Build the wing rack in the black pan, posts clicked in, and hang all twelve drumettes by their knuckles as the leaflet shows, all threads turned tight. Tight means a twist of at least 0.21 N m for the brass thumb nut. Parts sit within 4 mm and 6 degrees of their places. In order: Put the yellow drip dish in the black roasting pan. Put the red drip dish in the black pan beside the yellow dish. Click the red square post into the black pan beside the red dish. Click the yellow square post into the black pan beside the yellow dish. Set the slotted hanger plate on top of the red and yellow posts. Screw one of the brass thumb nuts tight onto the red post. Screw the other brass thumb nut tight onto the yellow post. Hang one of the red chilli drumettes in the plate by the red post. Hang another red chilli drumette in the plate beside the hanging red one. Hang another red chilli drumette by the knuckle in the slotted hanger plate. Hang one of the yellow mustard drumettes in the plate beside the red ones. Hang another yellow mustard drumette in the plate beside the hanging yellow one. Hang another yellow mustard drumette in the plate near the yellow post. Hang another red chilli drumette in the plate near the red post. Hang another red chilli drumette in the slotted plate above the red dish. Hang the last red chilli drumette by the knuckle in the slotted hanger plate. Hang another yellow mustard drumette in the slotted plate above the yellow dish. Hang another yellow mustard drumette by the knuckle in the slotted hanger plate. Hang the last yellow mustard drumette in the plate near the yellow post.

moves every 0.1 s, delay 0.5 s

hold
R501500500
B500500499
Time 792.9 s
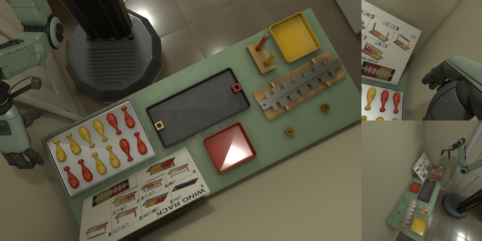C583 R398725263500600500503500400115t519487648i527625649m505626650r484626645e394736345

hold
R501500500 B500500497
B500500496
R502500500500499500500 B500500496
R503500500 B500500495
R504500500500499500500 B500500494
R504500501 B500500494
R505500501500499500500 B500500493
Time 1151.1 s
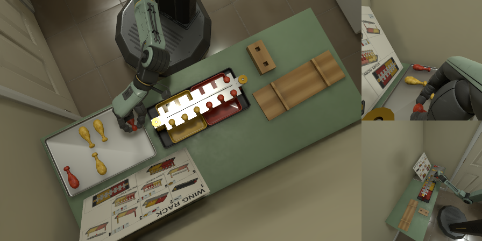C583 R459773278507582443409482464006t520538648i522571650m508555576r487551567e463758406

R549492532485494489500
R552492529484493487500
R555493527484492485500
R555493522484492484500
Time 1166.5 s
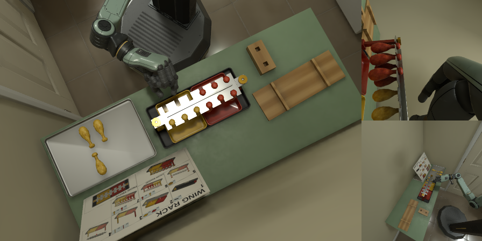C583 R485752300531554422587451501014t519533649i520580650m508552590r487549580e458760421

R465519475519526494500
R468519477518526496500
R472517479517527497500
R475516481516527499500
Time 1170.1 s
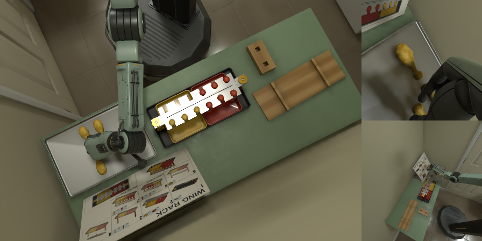C583 R428794265485591538410503456014t519533649i520580650m508552590r487549580e461721344

Rt500501500i500499500
Rt501507498i501493498m500500498r500500498
Rt501514495i502486495m500499496r500500496
Rt502518494i503482494
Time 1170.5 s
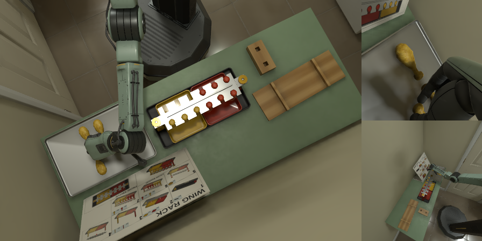C583 R428794265485591538410503456009t520536649i521576650m508552590r487549580e461721344

R500498500i503483494m500500496r500500496
R500489500t502518495i503482494m500500496r500500497
R500479500m500500496r500500497
R500476500m500500496r500500497
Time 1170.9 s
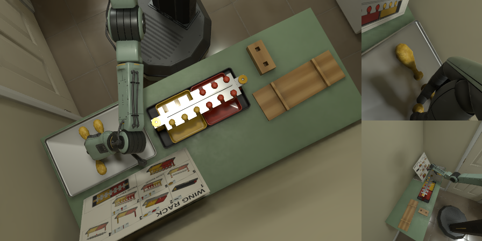C583 R428794265485591538410503456007t520538649i521574650m508552589r487549580e461721344

R500479501
R500487500m500500496r500501497
hold
Rm500501497r500501497
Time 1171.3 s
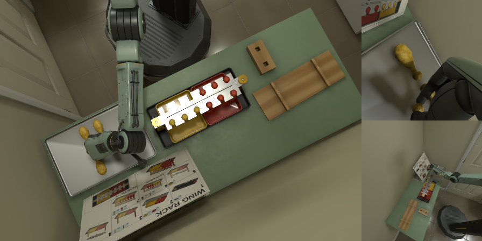C583 R428792265485591538410503456004t519540648i522573650m508552584r487549574e461722345

hold
Rm500502498r500501498
R504498502497500500500
R508497503494500499500
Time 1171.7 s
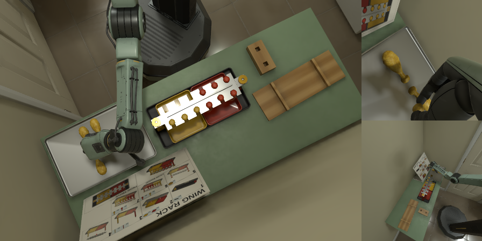C583 R428783265485592537410503456003t519540648i522573650m508552579r487549571e461724346

R514496506491500498500
R518494508488500498500
R520494510486500498500
R522493512484500497500
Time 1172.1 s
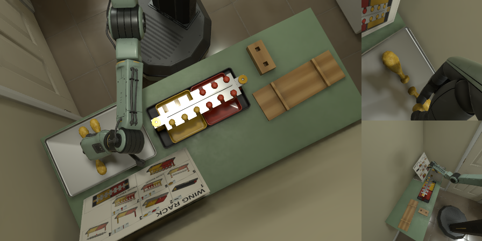C583 R428783265485592537410503456004t519540648i522573650m508554576r487551568e461723346

R524493513483499496500
R525492515482500496500
R527491518480500495500
R529491521479500495500
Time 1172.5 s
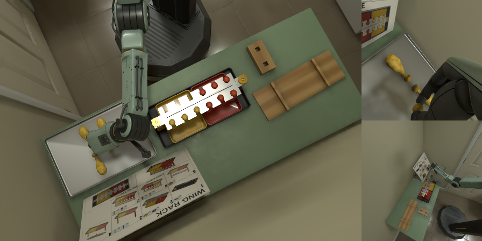C583 R435781267487597522410498456004t519540648i522573650m508554575r487551567e462733355

R530490525478499494500
R530488530477499493500
R530488534476499492500
R530487537477499491500
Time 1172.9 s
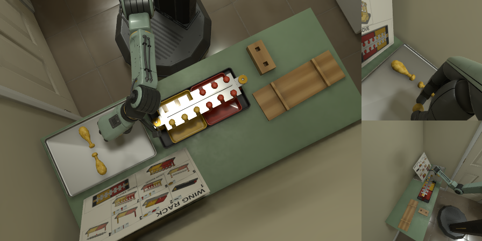C583 R446778272493600494410491457004t519540648i522573650m508554575r487551567e465745372

R529487540478499490500t504517495r499501500
R530487540478498489500
R533488537478498487500
R537489533478497486500
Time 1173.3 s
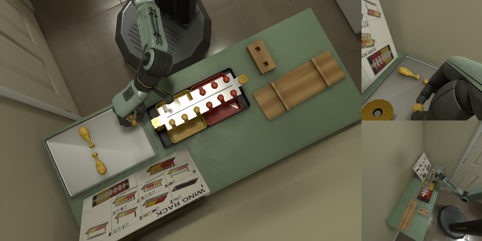C583 R460772282503592461409485460004t519540648i522573650m508554575r487551567e465755395

R539491527479496486500
R540493521481496486500
R539494515484496486500
R535496508487496488500
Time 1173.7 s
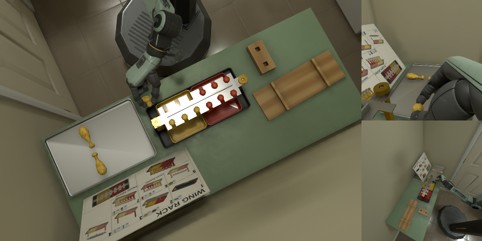C583 R473765298516572432408486463005t520540648i522573650m508554575r486552567e459760422

R528499497491497492500
R521501488495498495500
R514501483
R510500481
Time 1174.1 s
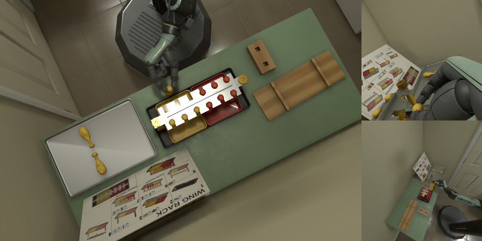C583 R491759309532543416408495462005t520540648i522573650m508554575r486552567e450759437

R508500483
R507501487
R504500493
hold
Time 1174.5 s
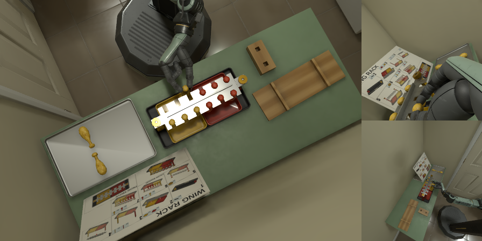C583 R502758307539529413409500459005t520540648i522573650m508554575r486552567e450759434

hold
hold
R500500500t502515495i502485495
R500501500t501506498i501494498
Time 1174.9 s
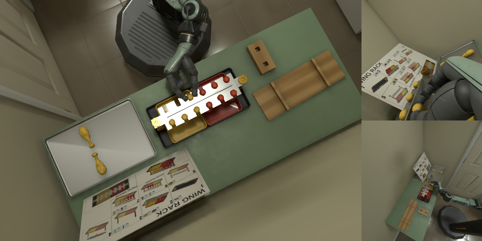C583 R506758300539530413409500459005t520540648i522573650m508554575r486552567e455760428

R500501500t500499500i500501500
hold
hold
R500498501t501500500i500500499
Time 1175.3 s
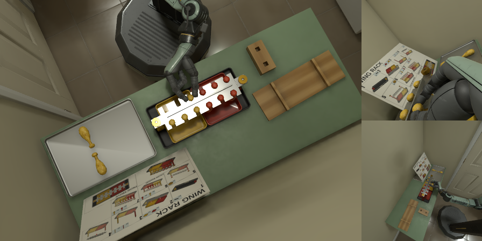C583 R506758300539530413409500459005t520540648i522573650m508554575r486552567e456760428

R498491504t501498500i500502500
R495483508t500495500i499505500m500500502r500499502
R490482510501500501500m500499506r500499506
R484486510503500503500m500499507r501499506
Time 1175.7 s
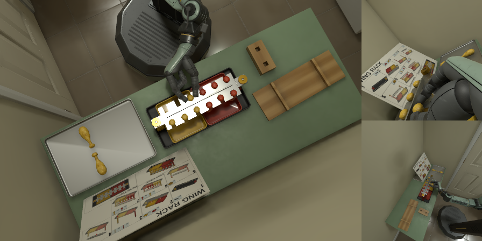C583 R506759300539530413409500459008t520538649i521575650m508554575r486552567e456760428

R472497505507501507500m500497507r501499507
R462509498512502510500m500498505r500499506
R455516493515502512500m500499505r500498505
R453518489517502514500m500500503
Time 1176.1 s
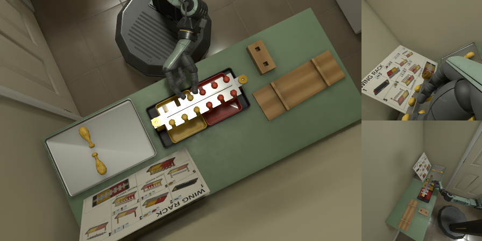C583 R504754302539530413409500459012t520535649i521578650m508554577r486551569e455760429

R454519482519502515500m500500503
R457521475520502514500m500501502r500500501
R460523466522502514500
R464524459524501514500m499501501
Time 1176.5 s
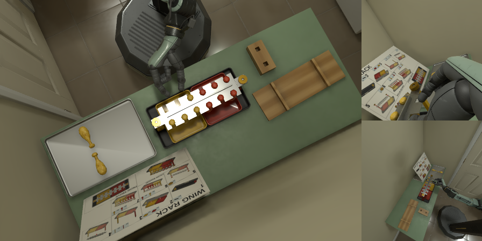C583 R490755304534546418409495460014t520533649i521580650m508551585r486549577e453759433

R466522457524500513500
R467520459524500512500
R465516464524501510500
R461513469524500509500
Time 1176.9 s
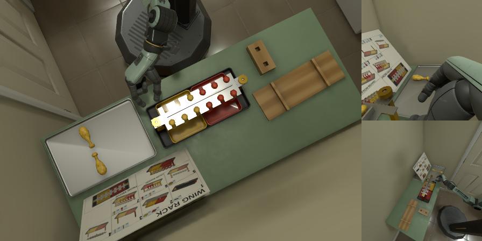C583 R470765295520573434410487459014t520533649i521580650m508551589r487548580e458760427

R458511473523500509500
R458509479522500508500
R458507483521500507500
R458505486520499506500
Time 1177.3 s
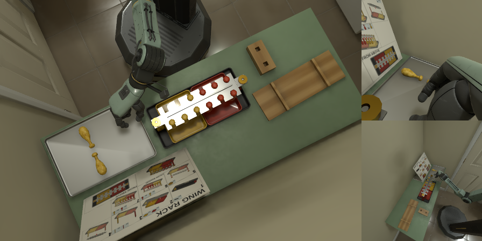C583 R454776279504594465412487453014t520533649i521580650m508552589r487548580e463757400

R459504488519499506500
R464504491517500505500
R473503494512500504500
R484501497507500502500
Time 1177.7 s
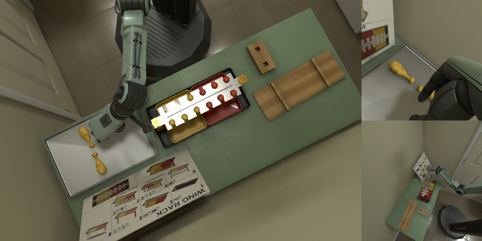C583 R436781270493600499414494450014t520533649i521580650m508552589r487548580e461747375

R494499499
R499499500500500501500
hold
hold
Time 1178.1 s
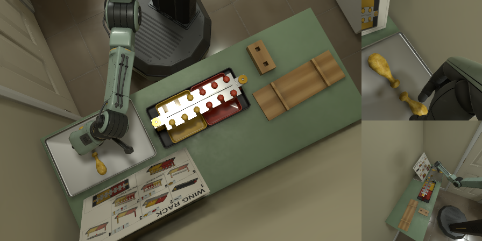C583 R418783266486595527414502448014t520533649i521580650m508552589r487548580e456735357

R501505495
R501511490
R501515485
R502518485
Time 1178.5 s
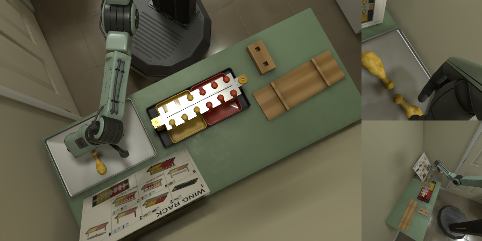C583 R415783266485594531414503448014t520533649i521580650m508552589r487548580e454731353

R502517490
R501515496
R500509499499499500500
hold
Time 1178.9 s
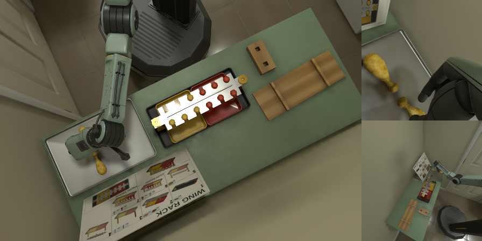C583 R416786263484594531414503448014t520533649i521580650m508552589r487548580e454729351

hold
hold
Rt500501500i500498500
Rt499505500i500495500
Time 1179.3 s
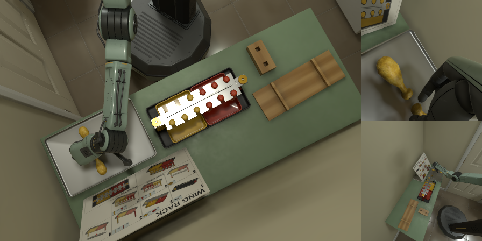C583 R416793259484594531414503448014t520533649i521580650m508552589r487548580e454723346

hold
Ri500495500
Rt500504500i500495500
Rt501500500i500498500
Rt501507498i501493498m500500499r500500498
